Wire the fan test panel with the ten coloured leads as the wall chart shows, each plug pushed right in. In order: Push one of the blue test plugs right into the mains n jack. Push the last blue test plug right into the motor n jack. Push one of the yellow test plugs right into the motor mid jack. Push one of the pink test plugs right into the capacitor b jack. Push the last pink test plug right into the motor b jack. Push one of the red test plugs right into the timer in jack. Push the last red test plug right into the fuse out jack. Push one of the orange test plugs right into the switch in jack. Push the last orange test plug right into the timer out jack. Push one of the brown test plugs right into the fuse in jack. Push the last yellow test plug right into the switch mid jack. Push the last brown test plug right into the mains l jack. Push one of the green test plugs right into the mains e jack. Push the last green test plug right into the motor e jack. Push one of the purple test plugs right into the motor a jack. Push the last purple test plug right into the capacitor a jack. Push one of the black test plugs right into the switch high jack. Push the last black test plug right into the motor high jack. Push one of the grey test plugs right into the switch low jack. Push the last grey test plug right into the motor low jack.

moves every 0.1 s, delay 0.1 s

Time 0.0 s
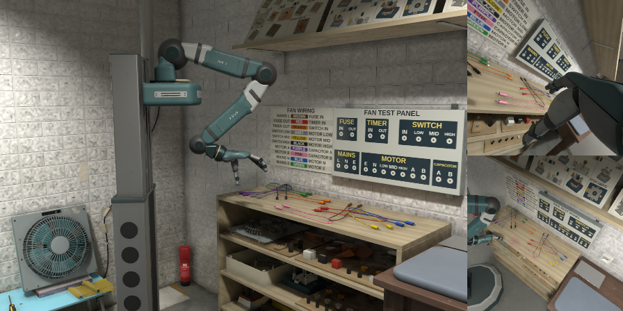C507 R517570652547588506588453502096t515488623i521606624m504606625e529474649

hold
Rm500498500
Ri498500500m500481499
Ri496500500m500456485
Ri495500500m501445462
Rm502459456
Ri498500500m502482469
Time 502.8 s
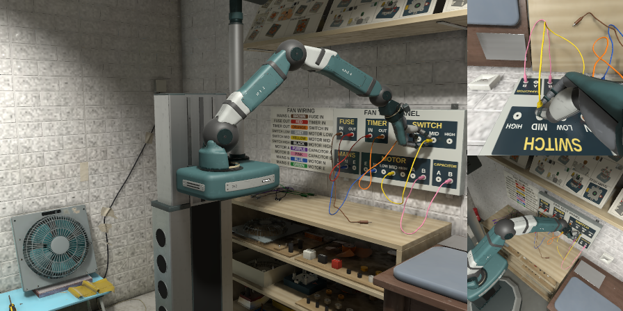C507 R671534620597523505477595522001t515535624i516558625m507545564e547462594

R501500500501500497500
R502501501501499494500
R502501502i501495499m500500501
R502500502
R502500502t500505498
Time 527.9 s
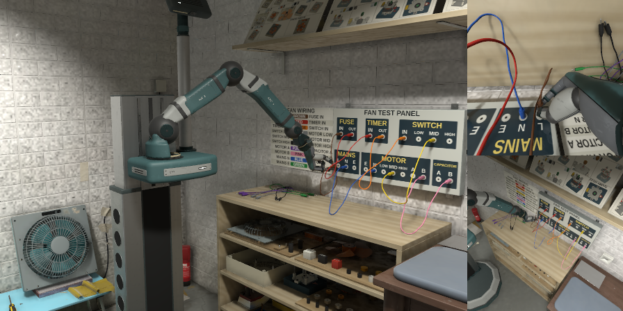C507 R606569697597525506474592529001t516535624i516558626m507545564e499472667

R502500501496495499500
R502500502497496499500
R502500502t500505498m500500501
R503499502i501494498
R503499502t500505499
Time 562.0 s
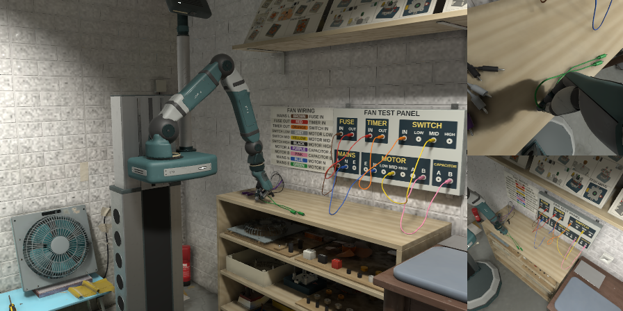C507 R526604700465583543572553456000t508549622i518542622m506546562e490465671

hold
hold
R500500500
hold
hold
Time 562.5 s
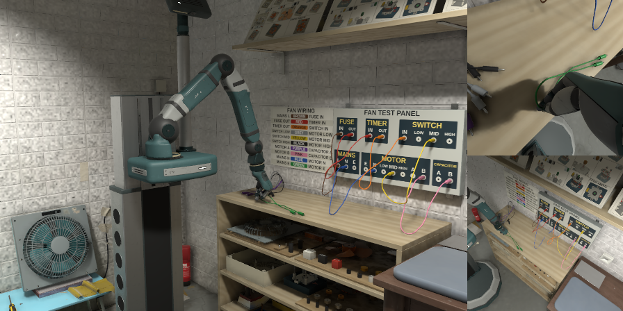C507 R526604700465583543572553456000t508549622i518542622m506546562e490465671

R504490503501502499500
R508479506502503498500
R512469508503505496500
R514464509504506496500
R515462510504506496500
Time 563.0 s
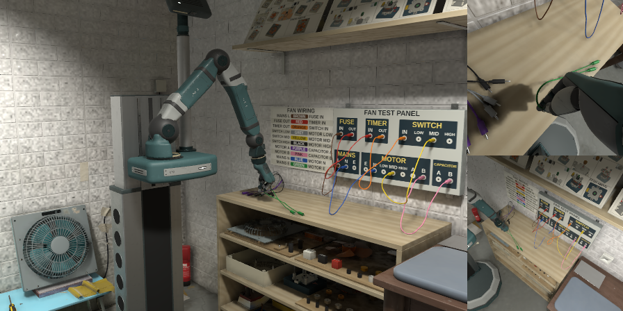C507 R531594703471583548572552454000t508549622i518542622m506546562e485460669

R515462511505507496500
R517462512505508496500
R519463512505508496500
R521465513505508497500
R522467513505509498500
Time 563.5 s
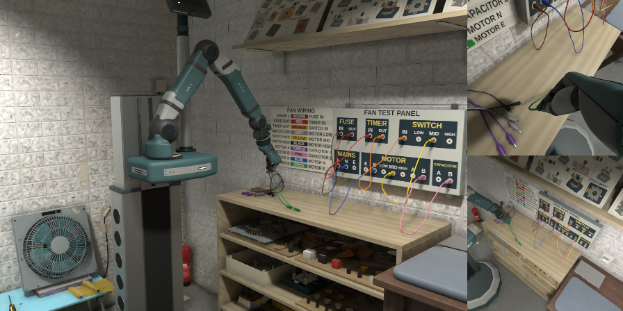C507 R541573709485580558569551448000t508549622i518542622m506546562e475452665

R523466513505509498500
R522466513506509497500
R522467513506509497500
R523468513506509498500
R524469516506509499500
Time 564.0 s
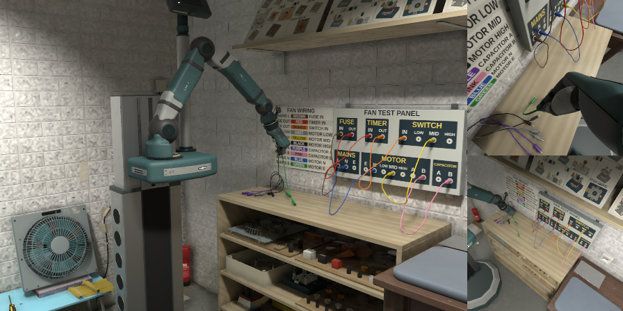C507 R554555716499574567562554442000t508549622i518542622m506546562e471449663

R524471519506509499500t508512496i502491495
R523474521506508499500t508515495i502488494
R522477521506508500500t509517493i503486492
R518482518505506500500t509520491i503484490
R513488513503504500500t510523489i504481488
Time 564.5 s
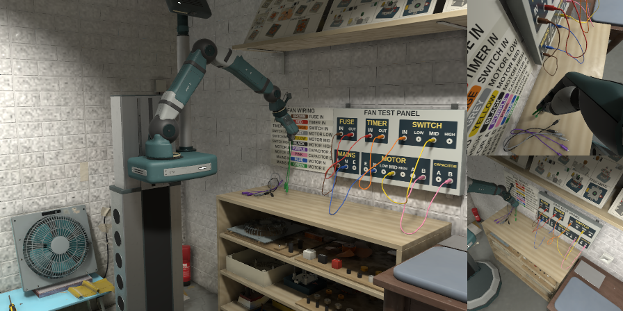C507 R567540727511566574553560439000t508549622i519541622m506546562e473451665

R506493507502503500500t510524489i504481488
Rt509517493i502488493
Rt508509497i501495498
R500500500t508508498i501496498
hold
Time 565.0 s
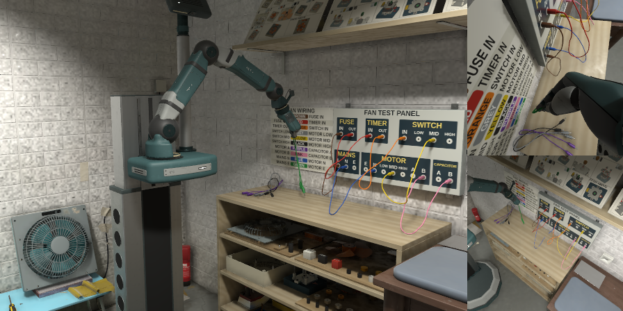C507 R569538730513564575551561439000t508550622i518540622m506546562e475452666

hold
hold
hold
hold
hold
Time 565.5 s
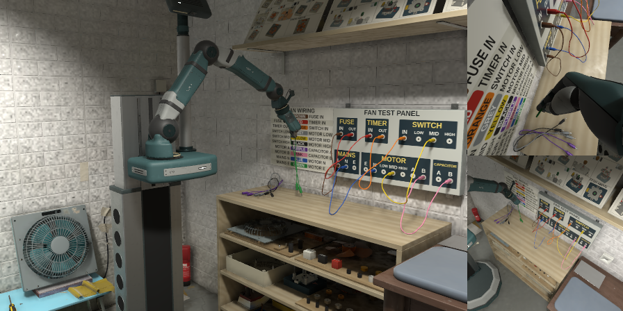C507 R570538730513564575551561439000t508549623i518541622m506546562e475452666

hold
hold
hold
hold
hold
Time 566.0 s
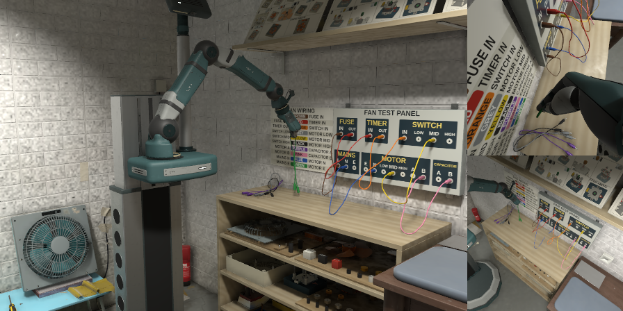C507 R570538730513564575551561439000t508549623i518541622m506546562e475452666

hold
hold
hold
hold
hold
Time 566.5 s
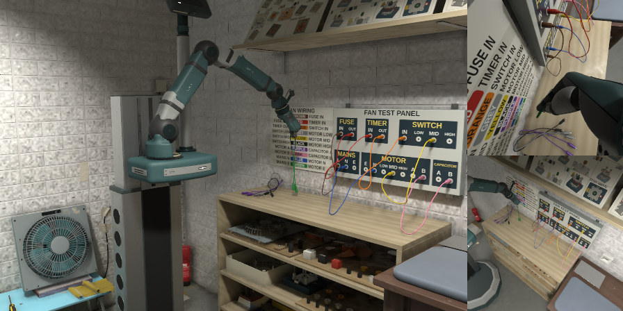C507 R570538730513564575551561439000t508549623i518541622m506546562e475452666

hold
hold
hold
hold
hold
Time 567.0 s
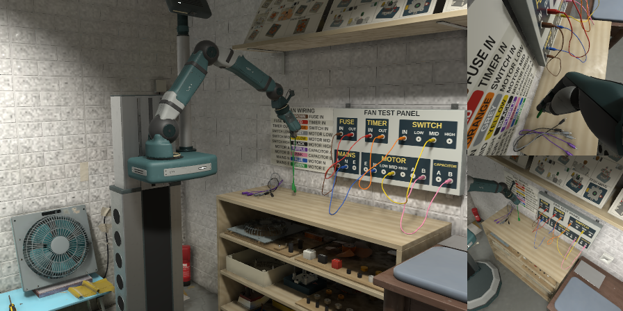C507 R570538730513564575551561439000t508549623i518541622m506546562e475452666

hold
hold
hold
hold
hold
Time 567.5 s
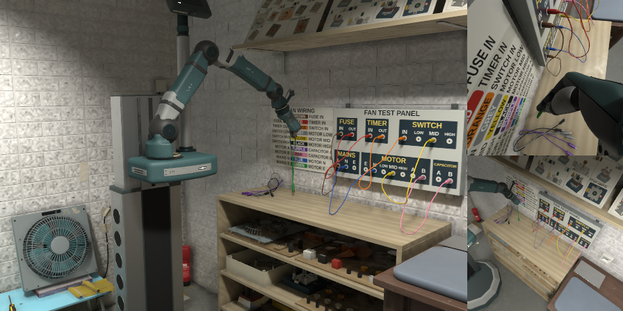C507 R570538730513564575551561439000t508549623i518541622m506546562e475452666

hold
hold
hold
hold
hold
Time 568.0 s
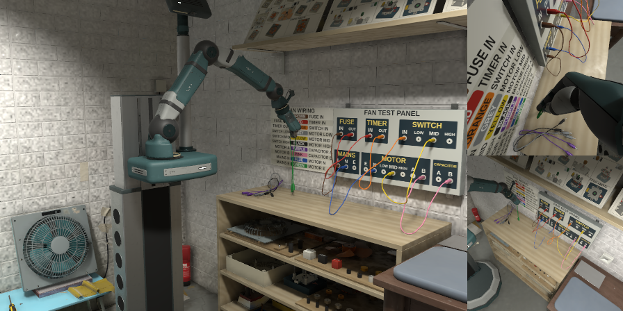C507 R570538730513564575551561439000t508549623i518541622m506546562e475452666

hold
R499504489
R498508477499501500500
R498509469498502500500
R498510465498503500500
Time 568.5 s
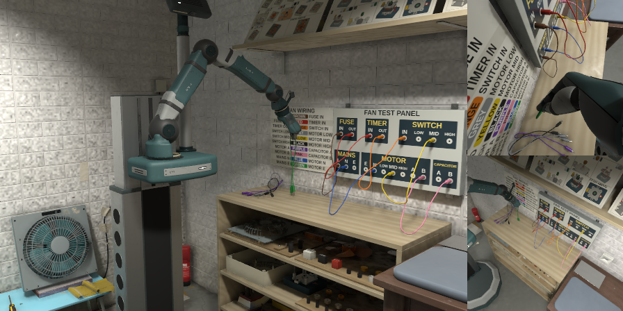C507 R569540723514565574550560438000t508549623i518541622m506546562e474451665

R498513464498503501500
R498513464498503501500
R499514464497502501500
R499514464497502501500
R499515464497503501500
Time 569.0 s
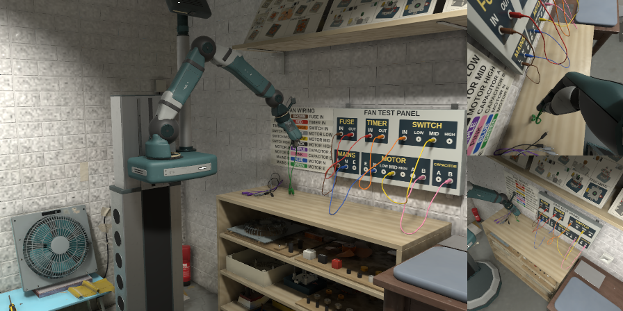C507 R568547704517569571546558433000t508549623i518541622m506546562e473449659

R498515464497503502500
R498517465497502502500
R499519466497502502500
R499522468497502503500
R500524470497502503500
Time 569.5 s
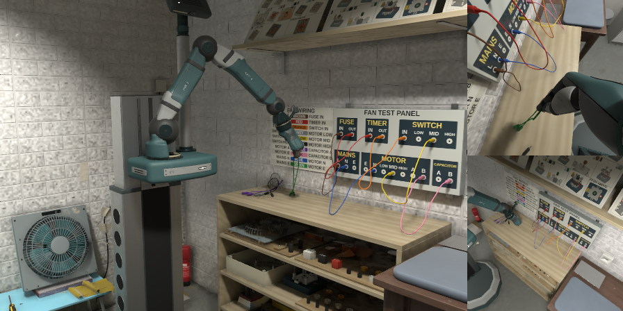C507 R567557686517573567541556428000t508549623i518541622m506546562e475449654

R499526471498502503500
R499527471498502503500
R499527472498502503500
R499527473498501504500
R500528474498501504500
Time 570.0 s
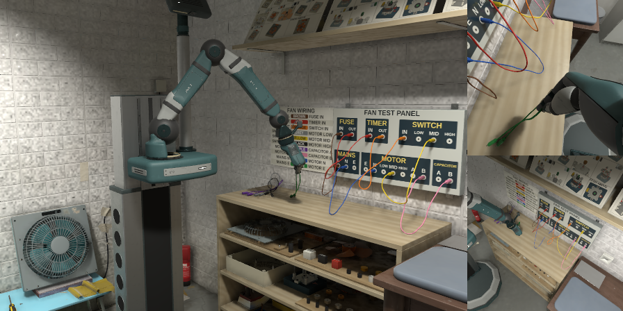C507 R566572671515576563535555425000t508549623i518541622m506546562e482453651

R500530476498501503500
R499532478498501503500
R499532479498500503500
R499532480499500503500
R499532479499501503500
